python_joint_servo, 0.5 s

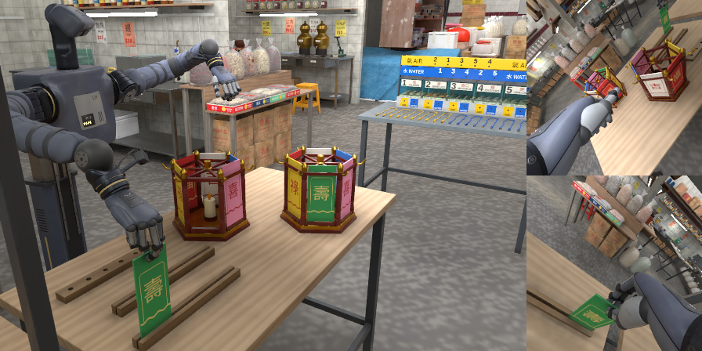R joints 100 53 -113 53 94 -42 15, 705 -516 207, 5 -1 -100, 98 -21 5, 0, tips 15 40 124, 24 53 126, 6 54 125, -10 40 63, -21 40 57. L joints 141 82 -119 116 103 -70 3, 456 333 351, 0 0 -100, -86 51 0, 0, tips 64 -96 80, 22 -63 93, 5 -64 98, -12 -60 93, -30 -54 80. Torso joints 728. Base. Camera 1205 -1152 652, -34 87 -34, 93 36 -1
right.servo_j([1.743, 0.920, -1.977, 0.926, 1.649, -0.738, 0.260])
right.gripper.move(0.000)
right.move_thumb(0.015, 0.040, 0.124)
right.move_index(0.024, 0.053, 0.126)
right.move_middle(0.006, 0.054, 0.125)
right.move_ring(-0.010, 0.040, 0.063)
right.move_little(-0.021, 0.040, 0.057)
left.servo_j([2.466, 1.430, -2.080, 2.017, 1.805, -1.215, 0.059])
left.gripper.move(0.000)
left.move_thumb(0.064, -0.096, 0.080)
left.move_index(0.022, -0.063, 0.093)
left.move_middle(0.005, -0.064, 0.098)
left.move_ring(-0.012, -0.060, 0.093)
left.move_little(-0.030, -0.054, 0.080)
torso.move(0.728)
base.move(0.000, 0.000, 0.000)

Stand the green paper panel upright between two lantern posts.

right.servo_j([1.961, 0.921, -2.060, 1.083, 1.538, -0.893, 0.506])
right.move_thumb(0.017, 0.054, 0.118)
right.move_index(0.022, 0.045, 0.122)
right.move_middle(0.006, 0.047, 0.122)
right.move_ring(-0.010, 0.041, 0.058)
right.move_little(-0.021, 0.040, 0.053)
left.servo_j([2.467, 1.431, -2.080, 2.017, 1.804, -1.216, 0.058])
left.move_ring(-0.012, -0.059, 0.093)
